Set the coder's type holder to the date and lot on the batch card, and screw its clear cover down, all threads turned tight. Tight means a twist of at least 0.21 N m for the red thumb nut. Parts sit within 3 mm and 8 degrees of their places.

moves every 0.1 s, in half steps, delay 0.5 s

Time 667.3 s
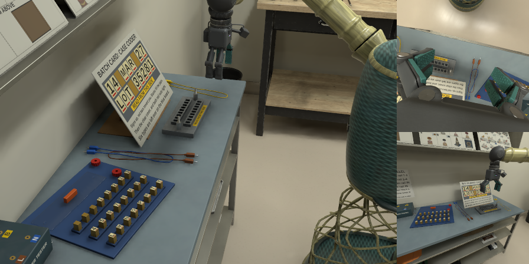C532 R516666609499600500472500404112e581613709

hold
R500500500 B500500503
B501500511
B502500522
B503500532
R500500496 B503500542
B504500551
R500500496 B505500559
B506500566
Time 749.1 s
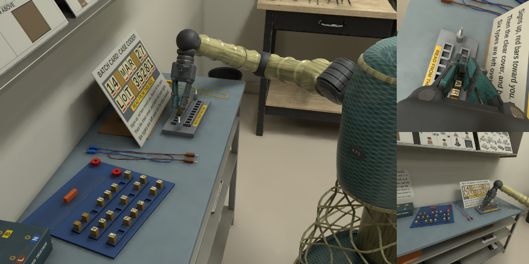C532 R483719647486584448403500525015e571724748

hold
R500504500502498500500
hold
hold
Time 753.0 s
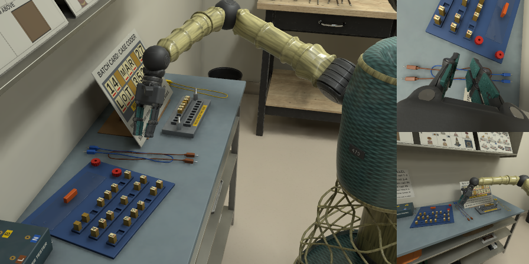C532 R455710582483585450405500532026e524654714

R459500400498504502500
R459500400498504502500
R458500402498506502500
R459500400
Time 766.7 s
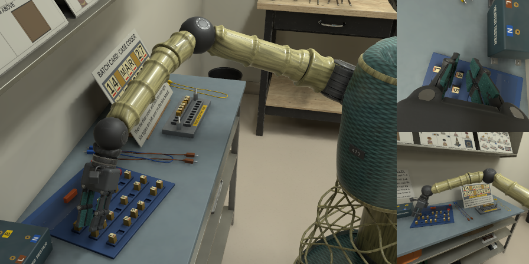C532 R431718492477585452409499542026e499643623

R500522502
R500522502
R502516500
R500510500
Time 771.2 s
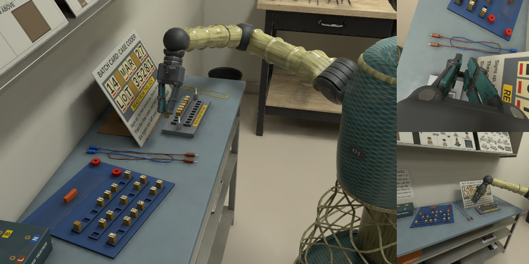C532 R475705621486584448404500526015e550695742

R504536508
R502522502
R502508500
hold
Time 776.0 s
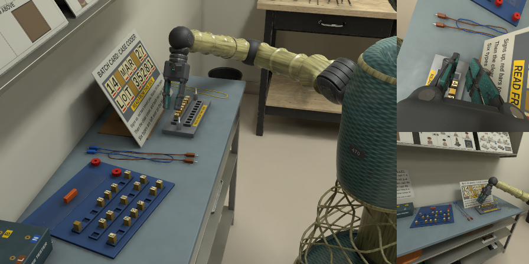C532 R476709627486584448403500525026e554703744

R460500402488506506500
R460500402486508506500
R458498402486506506500
R458500404488506506500
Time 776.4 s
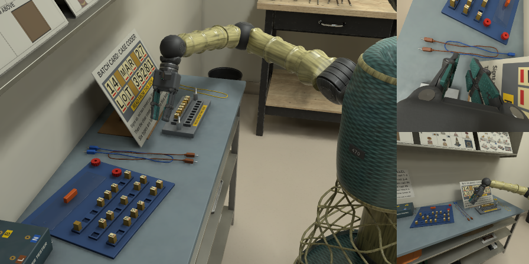C532 R466709606482580442404499529026e543682738

R458500404488506506500
R458500404486506506500
R460500402486506506500
R460500404486506506500
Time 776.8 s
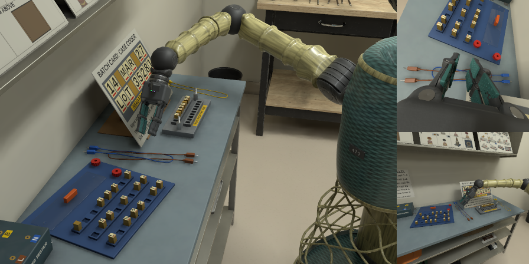C532 R457709585477574437406499533026e531662724

R458500404488506506500
R458502404488506504500
R462508408490506504500
R466514418
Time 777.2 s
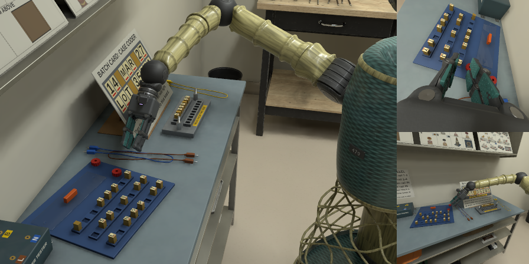C532 R448709564472567432407499537026e520649707

R472522434496502502500
R480530454
R488526476
R494518492
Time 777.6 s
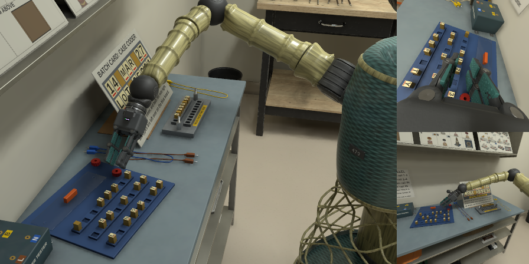C532 R439710543467561428409500541026e511643687

R500510498
hold
hold
hold
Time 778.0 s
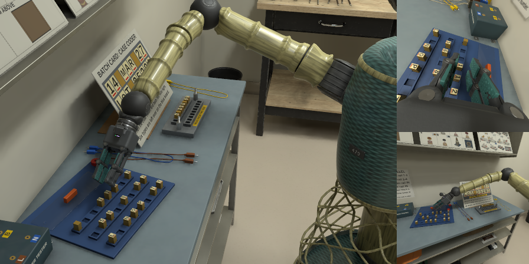C532 R434715532466560427409500542026e506643675

hold
R502510498
R504520498
R504524498
R502524498
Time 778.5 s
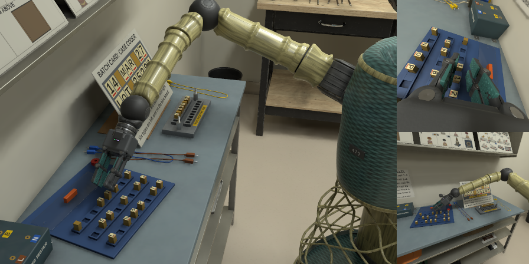C532 R434717532466560427409500542026e505643674

R502516500
R500508500
R500502500
hold
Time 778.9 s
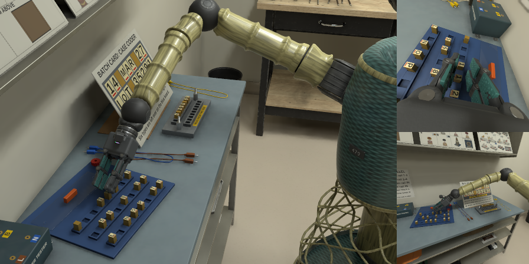C532 R434720532466560427409499542026e505643673

R502500500500500500483
hold
hold
hold
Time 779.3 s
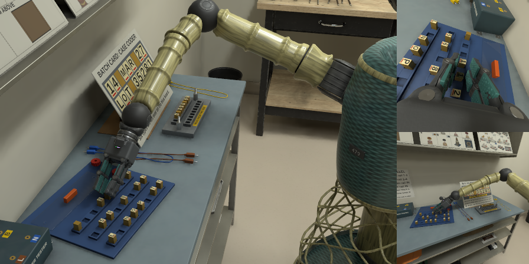C532 R434723532466560427409500542026e505644672

R500498498
R500490498500500500493
R502480500
R502462504
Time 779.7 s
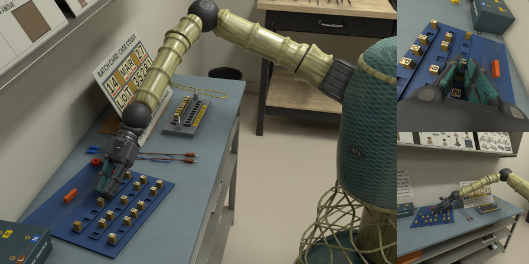C532 R435723532466560427409500542015e505644672

R504448508
R514444524500498500500
R524450546
R532462570500496500500
R538480586e540524598
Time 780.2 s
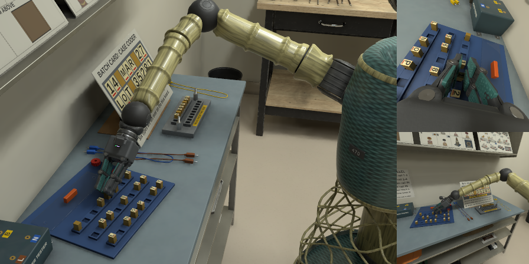C532 R435720532466560427409500542015e505643674

R542492594500494500500e544536602
R544494596502492500500e548552606
R544496598502494498500e551562604
R543496600500494498500
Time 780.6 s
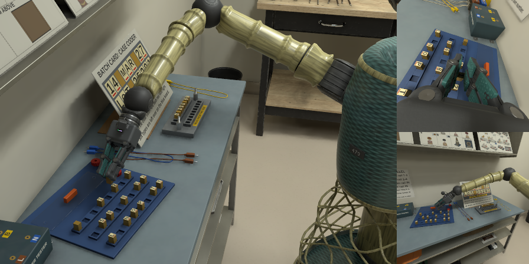C532 R438709540466559427409499541015e511644687

R543496598500492498500
R544496596
R544496596502494500500
R545496598502492500500
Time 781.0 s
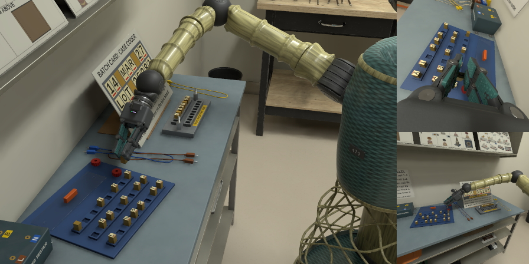C532 R447707560469560426407499538015e521654710

R543494598500492498500
R542494596500494498500
R544496596500494498500
R544496598500494500500
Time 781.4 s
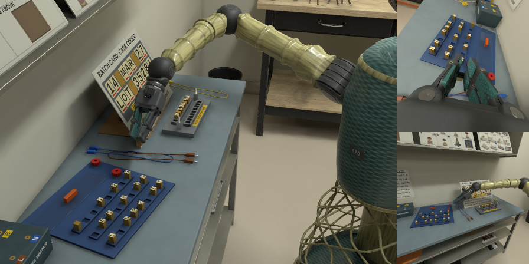C532 R456706582472560425406499534015e536672731

R543500598502492500500
R544506594502494498500
R540516584502496498500
R534528572
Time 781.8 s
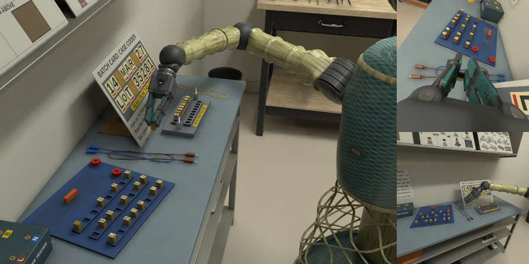C532 R466705604476560423404499530015e552698743

R522540548
R512544526500498498500
R504538510
R502524502
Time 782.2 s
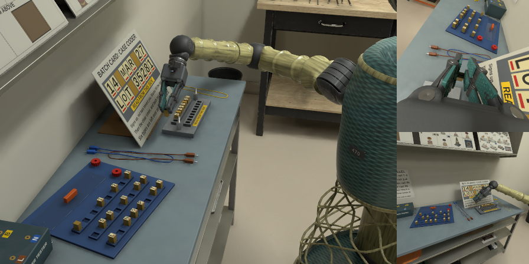C532 R475706625479559422403499526015e568720748

R500510500
hold
hold
hold
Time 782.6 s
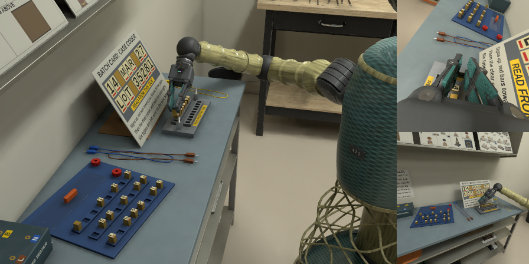C532 R480714634480560422403500524015e576729748

hold
R502500498
R502502496
R502504496500502500500
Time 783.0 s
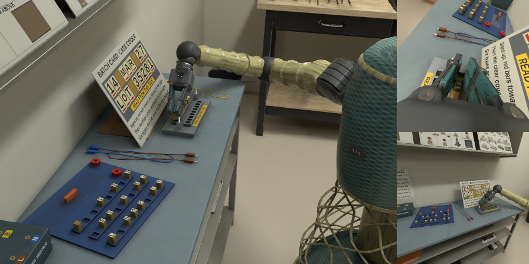C532 R479716635480560422403500525015e577729748

R502508498
R502510500
R500510500
R500510500
R500510500
R502508498
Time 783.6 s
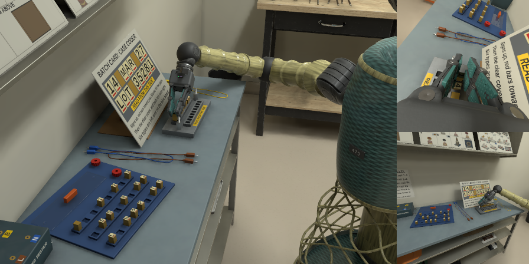C532 R480718634480560422403500525015e577730748

R502504498
hold
hold
R500500500
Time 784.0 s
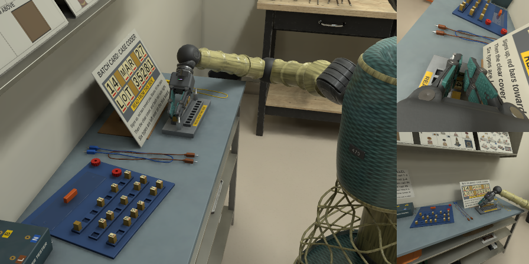C532 R480720634480560422403500525015e578730749

hold
hold
hold
R500498498500500500510
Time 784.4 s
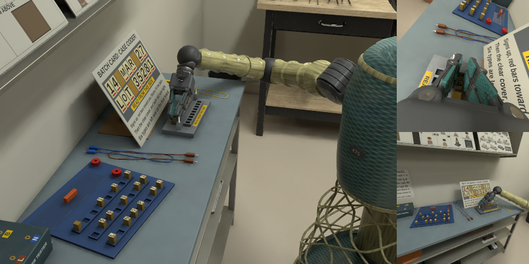C532 R480720634480560422403500525015e578730749

R500498498500500500508
hold
hold
R502498498
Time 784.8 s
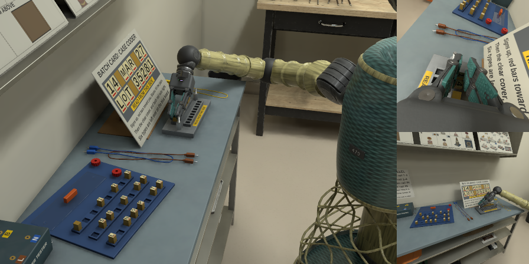C532 R480720634480560422403500525015e578731749

R502490500
R500476498500500502503
R498458492
R494446480502500500500
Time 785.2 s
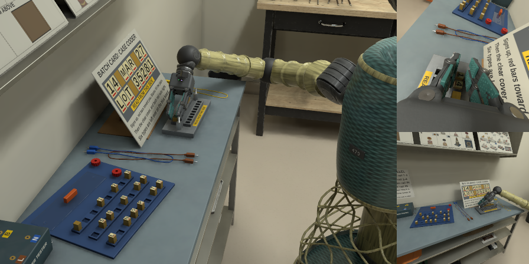C532 R480720634480560422403500525023e578730749

R484454460
R472472436502500498500
R464488416504502498500
R461498404508504498500
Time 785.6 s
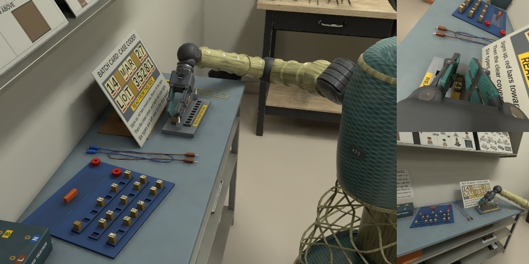C532 R479715634479559422403499525026e576729748

R461502402510504498500
R460500404510506498500
R460500404510506498500
R460502406508506498500
